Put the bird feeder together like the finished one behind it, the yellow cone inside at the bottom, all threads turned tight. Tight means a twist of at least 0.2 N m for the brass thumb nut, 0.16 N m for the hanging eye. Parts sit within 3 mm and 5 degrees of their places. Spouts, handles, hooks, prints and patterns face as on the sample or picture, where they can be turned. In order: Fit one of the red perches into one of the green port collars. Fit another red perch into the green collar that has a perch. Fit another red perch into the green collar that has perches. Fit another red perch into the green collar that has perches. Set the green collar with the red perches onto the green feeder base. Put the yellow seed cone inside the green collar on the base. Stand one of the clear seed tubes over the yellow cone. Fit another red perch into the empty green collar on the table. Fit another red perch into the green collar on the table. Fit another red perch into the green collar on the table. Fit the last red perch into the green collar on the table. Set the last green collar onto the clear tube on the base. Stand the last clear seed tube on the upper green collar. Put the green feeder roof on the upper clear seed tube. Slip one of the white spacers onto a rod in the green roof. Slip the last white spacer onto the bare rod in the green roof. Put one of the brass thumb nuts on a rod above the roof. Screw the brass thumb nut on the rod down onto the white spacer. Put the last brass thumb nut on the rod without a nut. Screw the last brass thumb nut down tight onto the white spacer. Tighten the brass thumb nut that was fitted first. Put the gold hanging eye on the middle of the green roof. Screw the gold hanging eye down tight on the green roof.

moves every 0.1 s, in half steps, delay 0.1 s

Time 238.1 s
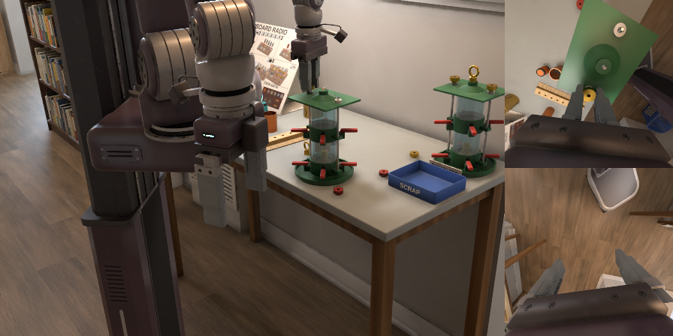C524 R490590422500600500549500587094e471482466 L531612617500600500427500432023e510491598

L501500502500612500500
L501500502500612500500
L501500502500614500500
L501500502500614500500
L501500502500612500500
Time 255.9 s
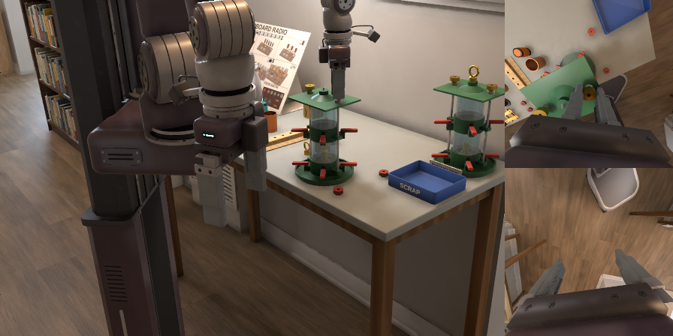C524 R490590422500600500549500587094e471482465 L546611596500600500494500400024e517491585

L499500498500594500500
L499500498500600500500
L499500498500580500500
L499500498500552500500
L497500499500540500500
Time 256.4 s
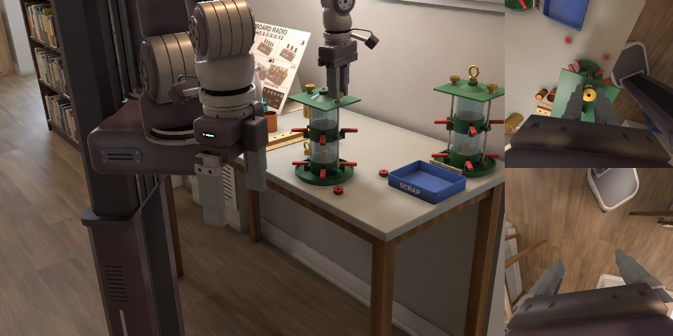C524 R490590422500600500549500587094e471482465 L546611596500600500427500432024e517491584

L497500499500538500500
L497500499500536500500
L499500498500540500500
L498500501501566502500
L497500499501588502500
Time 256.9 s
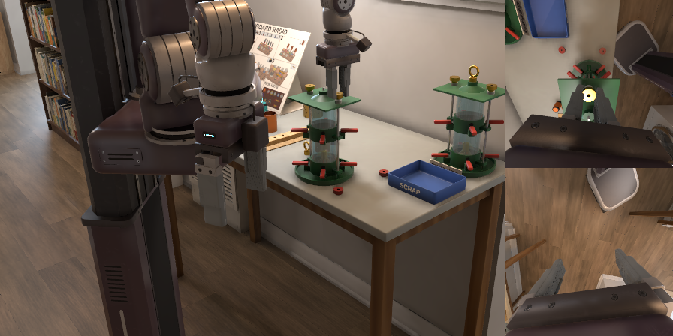C524 R490590422500600500549500587094e471482465 L547612596501600500406501465023e517491584

L499500498500578500500
L500500500500554500500
L500500500500540500500
L500500500500536500500
L500500500500536500500
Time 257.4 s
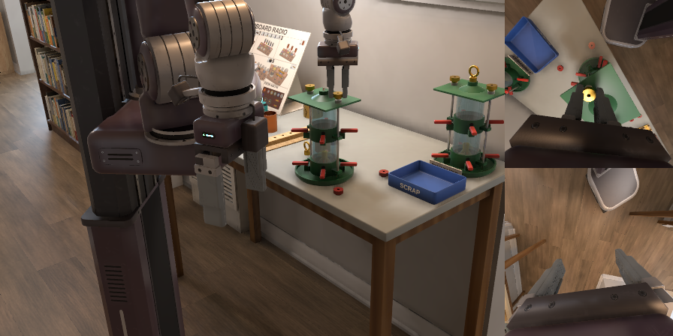C524 R489590422500600500549500587094e471482465 L546612596501600500402501521023e517491584

L500500500500542500500
L500500500500566500500
L500500500500594500500
L500500500500608500500
L500500500500606500500
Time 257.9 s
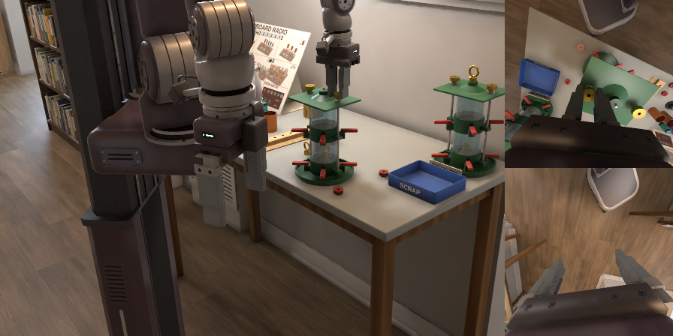C524 R489590422500600500549500587094e471482465 L546612596501600500433501574023e517492585

L499500498500580500500
L499500498500552500500
L499500498500540500500
L499500498500536500500
L499500498500536500500
